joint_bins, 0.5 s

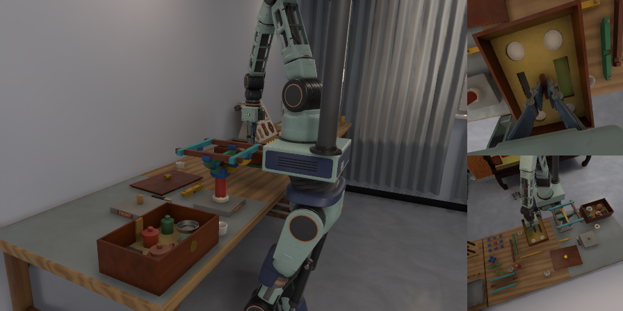R joints 24 18 -13 138 9 25 -46, 290 -188 952, 0 0 -100, 3 -100 0, 11. Torso joints 428. Base. Camera -245 1054 1273, 43 -87 -25, -89 -45 3

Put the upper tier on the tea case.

93 75 133 111 97 196 167 3 128 128 128 128
